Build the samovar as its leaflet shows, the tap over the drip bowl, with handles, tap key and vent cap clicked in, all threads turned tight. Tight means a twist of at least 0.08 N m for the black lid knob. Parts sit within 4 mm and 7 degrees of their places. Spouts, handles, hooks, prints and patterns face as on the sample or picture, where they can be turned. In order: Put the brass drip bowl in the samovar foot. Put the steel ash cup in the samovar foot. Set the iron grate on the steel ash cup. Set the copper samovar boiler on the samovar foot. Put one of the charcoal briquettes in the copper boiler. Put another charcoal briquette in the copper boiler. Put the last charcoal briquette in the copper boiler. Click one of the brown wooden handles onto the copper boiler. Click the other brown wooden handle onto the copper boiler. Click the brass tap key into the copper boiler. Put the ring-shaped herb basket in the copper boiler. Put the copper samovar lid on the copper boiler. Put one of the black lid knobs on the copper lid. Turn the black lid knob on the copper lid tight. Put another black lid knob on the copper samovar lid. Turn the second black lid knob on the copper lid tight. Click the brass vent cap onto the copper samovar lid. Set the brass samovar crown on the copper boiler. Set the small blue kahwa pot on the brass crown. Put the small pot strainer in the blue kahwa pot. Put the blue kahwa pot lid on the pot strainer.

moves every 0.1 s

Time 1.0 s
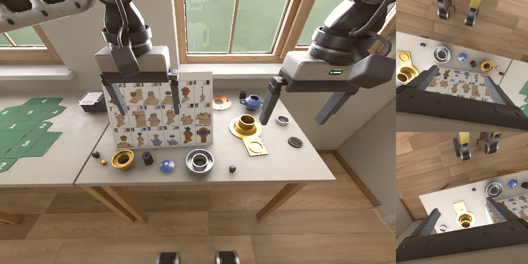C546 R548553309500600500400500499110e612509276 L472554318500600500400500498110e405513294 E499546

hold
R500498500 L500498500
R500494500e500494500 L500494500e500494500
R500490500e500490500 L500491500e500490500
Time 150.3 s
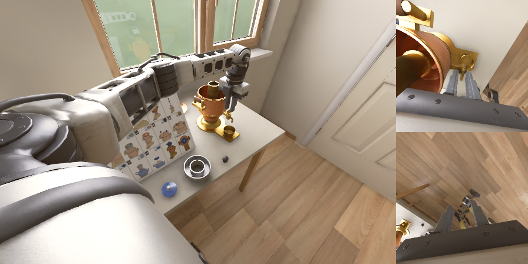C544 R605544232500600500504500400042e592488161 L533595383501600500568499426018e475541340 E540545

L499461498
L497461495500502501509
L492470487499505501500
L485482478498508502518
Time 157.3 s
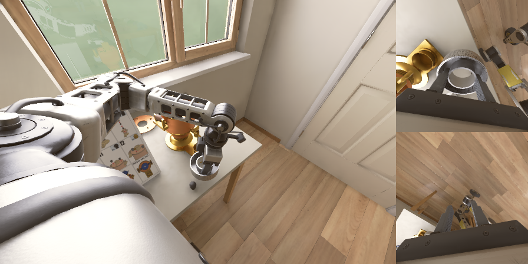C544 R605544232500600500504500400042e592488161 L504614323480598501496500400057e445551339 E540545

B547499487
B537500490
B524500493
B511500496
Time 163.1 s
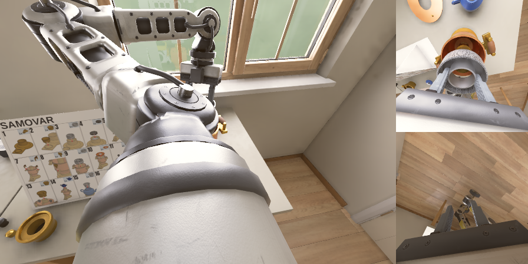C543 R581545164500600500440500420042e527488118 L499568351494598481594499465057e436514333 E580543

L500501501
hold
L500500500
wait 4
L500502500
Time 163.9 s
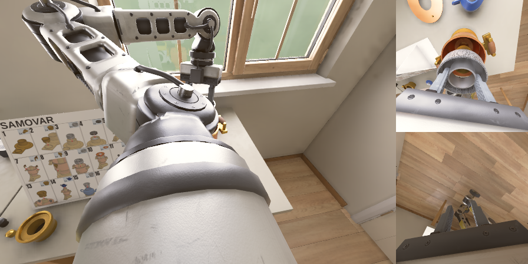C543 R581545164500600500440500420042e527488118 L499568351494598481594499465057e436514333 E580543

L500504500
L500504500
L500504500
L500505499
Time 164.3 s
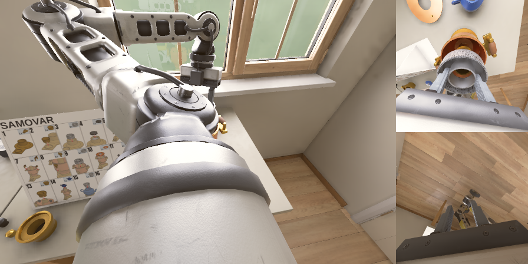C543 R581545164500600500440500420042e527488118 L499570351494598481594499465057e436514333 E580543

L501505500
L500505500
L500505500
L500505500
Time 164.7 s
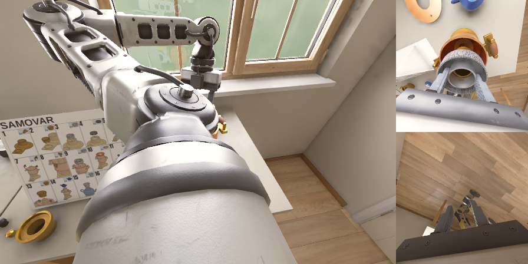C543 R581545164500600500440500420042e527488118 L499572351494598481594499465057e436515333 E580543

L500505500
L500504500
L500503500
L500502500
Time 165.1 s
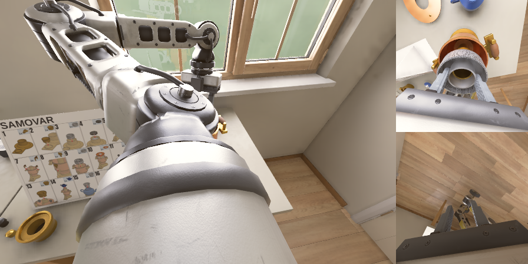C543 R581545164500600500440500420042e527488118 L500574351494598481594499465057e437515333 E580543

L500501500
hold
hold
L500504500
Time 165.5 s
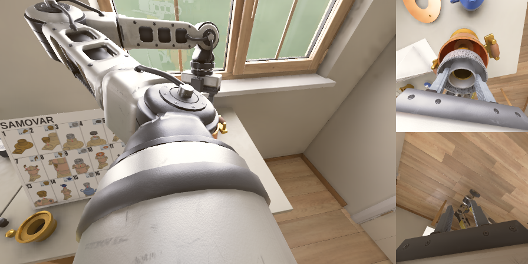C543 R581545164500600500440500420042e527488118 L500575351494598481594499465057e437515333 E580543

L500509500
L500516500
L500522500e501505503
L500526500e502506504
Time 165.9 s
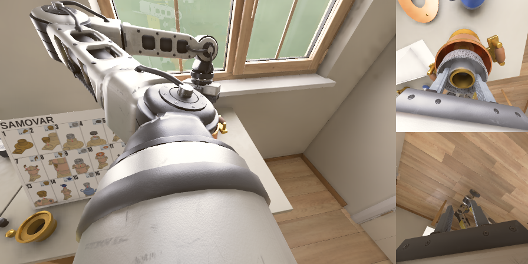C543 R581545164500600500440500420042e527488118 L499583351494598481594499465057e437516334 E580543

L500527500e504506505
L500524500
L500520500
L500514500
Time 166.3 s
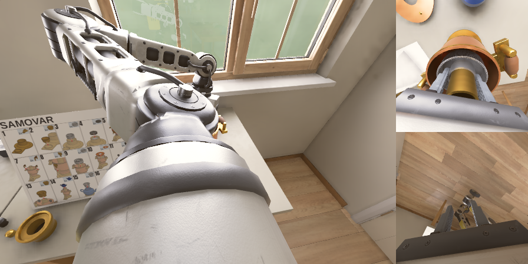C543 R581544164500600500440500420042e526488118 L499592351494598481594499465057e438517336 E580543

L501508500
L500504500
hold
hold
L500500500
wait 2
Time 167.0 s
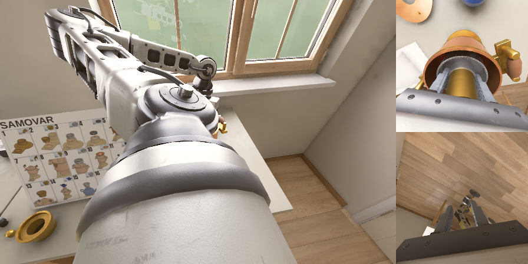C543 R581545164500600500440500420042e526488118 L500594351494598481594500465057e439517337 E580543

hold
L500500500500500500510
hold
hold
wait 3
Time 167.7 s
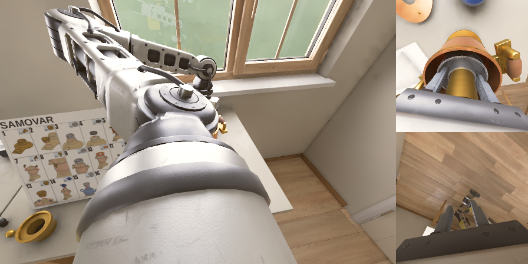C543 R581544164500600500440500420042e526488118 L500594351493598481594500465067e439517337 E580543

L500496500
L499490500
L499479500
L499468500
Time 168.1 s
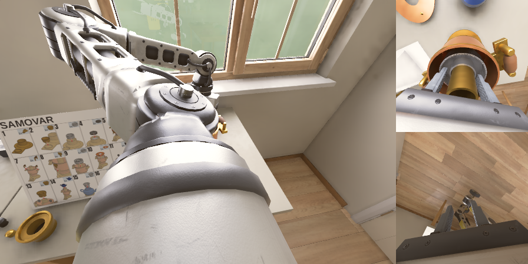C543 R581544164500600500440500420042e526488118 L499591351494598481594500465067e438516335 E580543

L500461500e496496494
L501459502e497498496
L503466508500501500500e502499502
L504476515500504500500
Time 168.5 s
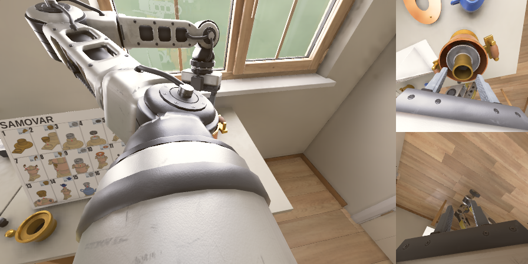C543 R581544164500600500440500420042e527488118 L500574352494598482594499465067e437515334 E580543

L508490527501508499500
L510502538502511499500
L509514547503514499500
L505523552503517498503
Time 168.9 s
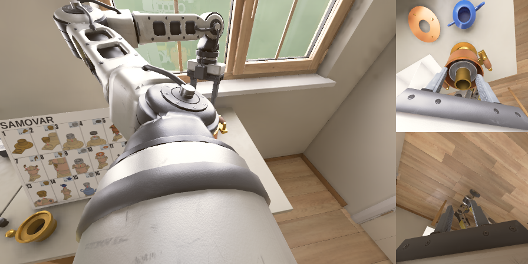C543 R581545164500600500440500420042e526488118 L503571365493599484588499453067e444516341 E580543

L498531552504519498500e517511516
L490537549504520497500e511512511
L482541543504520497500e505508505
L474543536504519497500e500507501
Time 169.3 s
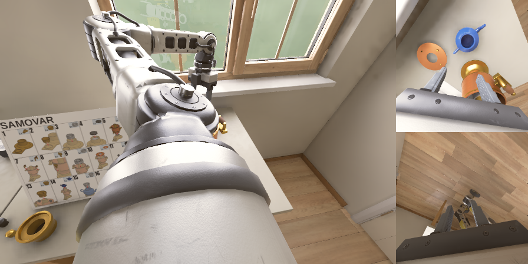C543 R581545164500600500440500420042e526488118 L500587388493599491569499428070e450520346 E580543

L467544527504518497500e494508497
L462544521504518496500
L458541514503517496500
L457538509502515497500
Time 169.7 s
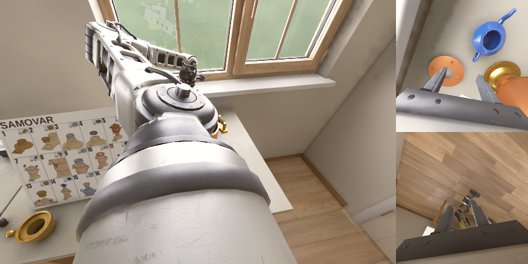C543 R581545164500600500440500420042e526488118 L484606398497600497548499412070e447524345 E580543

L460533504502512498500e488511492
L464528501502510498500
L471524500501508498500
L479520499501506499500
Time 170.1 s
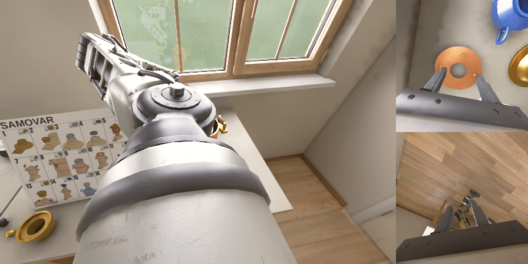C543 R581545164500600500440500420042e527488118 L469619399500600499533499406070e443528342 E580543

L488514499
L493508500500502500500
L497504500
hold
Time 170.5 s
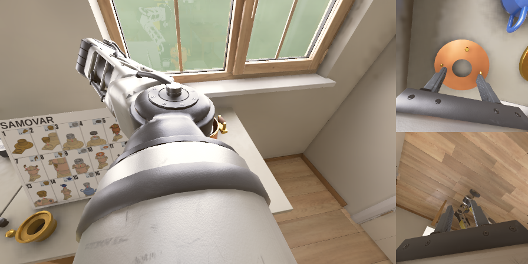C543 R581545164500600500440500420042e527488118 L465623398500600500529500404070e442530342 E580543

hold
hold
hold
L501503501
L502507501500499500500
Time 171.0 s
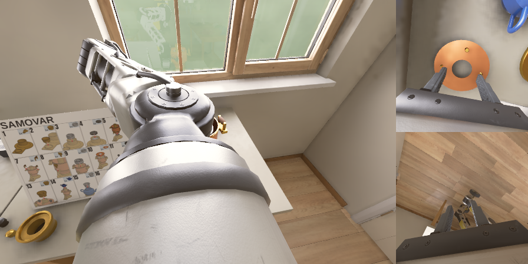C543 R581545164500600500440500420042e527488118 L465624399500600500530500404070e443531342 E580543

L502511501
L501513501
L500512500
L500508500
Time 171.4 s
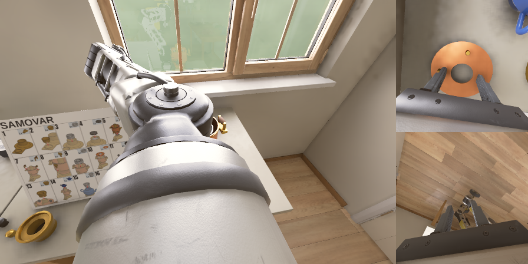C543 R581545164500600500440500420042e526488118 L465629399500600500530500405070e444533344 E580543

hold
L500501500500500500518
L500500500
L500499500
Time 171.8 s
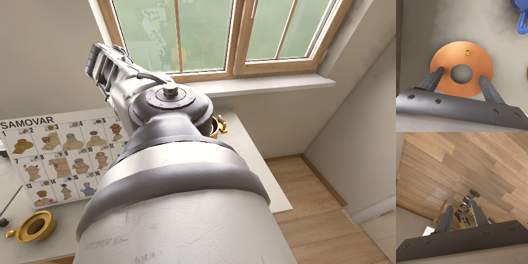C543 R581545164500600500440500420042e526488118 L465630399500600500530500405083e445533344 E580543

hold
L500498500
hold
L500498500
hold
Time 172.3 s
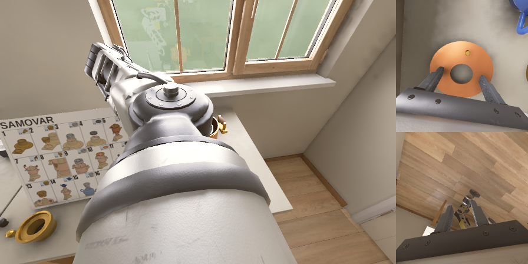C543 R581545164500600500440500420042e527488118 L465629399500600500530500405083e445533344 E580543

hold
hold
L500494500
L501487500e494495496
L503476500501501500500e493490493
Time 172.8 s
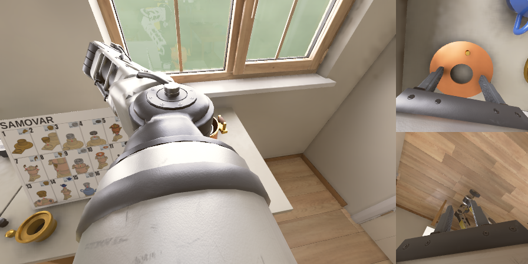C543 R581545164500600500440500420042e527488118 L466627399500600500530500405083e444532343 E580543

L507466500500503500500e493484493
L516457500500507500500e495484495
L526453501500511500500
L534452499500516500500
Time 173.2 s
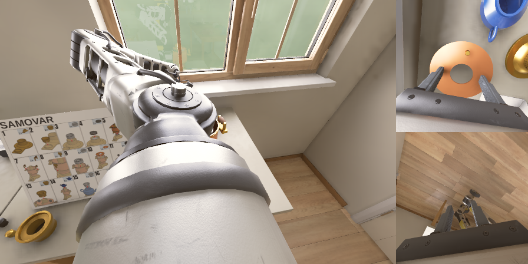C543 R582544164500600500440500420042e527488118 L471612399500600500523500403083e442525341 E580543

L538453497500519500500
L539455494500521500500
L539455492500522500500e506494504
L537455487500524500500e505498504
